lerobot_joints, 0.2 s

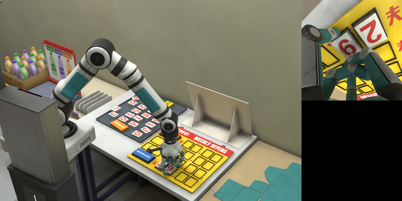R joints 67 33 112 1 33 -58, 262 -458 31, 2 -3 -100, 99 -15 3, 45, tips 0 -48 148, -14 4 118, 13 18 146, -13 18 147, 20 7 91. Torso joints 666. Base. Camera -871 -1069 1173, 72 45 -52, 51 -86 -4
{"j1.pos": 66.5, "j2.pos": 32.6, "j3.pos": 112.0, "j4.pos": 1.0, "j5.pos": 33.1, "j6.pos": -58.5, "grip.pos": 29, "thumb_x.pos": 0.0, "thumb_y.pos": -47.6, "thumb_z.pos": 147.9, "index_x.pos": -13.9, "index_y.pos": 4.1, "index_z.pos": 117.6, "middle_x.pos": 12.8, "middle_y.pos": 17.7, "middle_z.pos": 146.5, "ring_x.pos": -13.2, "ring_y.pos": 17.9, "ring_z.pos": 146.6, "little_x.pos": 20.2, "little_y.pos": 7.2, "little_z.pos": 91.4, "t1.pos": 666.0, "forward.pos": 0.0, "left.pos": 0.0, "turn_left.pos": 0.0}

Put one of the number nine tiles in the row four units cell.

{"j1.pos": 66.5, "j2.pos": 32.7, "j3.pos": 112.0, "j4.pos": 1.0, "j5.pos": 33.0, "j6.pos": -58.4, "grip.pos": 37, "thumb_x.pos": 0.0, "thumb_y.pos": -47.7, "thumb_z.pos": 144.8, "index_x.pos": -17.0, "index_y.pos": 5.6, "index_z.pos": 113.2, "middle_x.pos": 19.1, "middle_y.pos": 27.1, "middle_z.pos": 145.0, "ring_x.pos": -18.2, "ring_y.pos": 24.6, "ring_z.pos": 146.3, "little_x.pos": 20.2, "little_y.pos": 6.7, "little_z.pos": 93.3, "t1.pos": 665.9, "forward.pos": 0.0, "left.pos": 0.1, "turn_left.pos": 0.0}
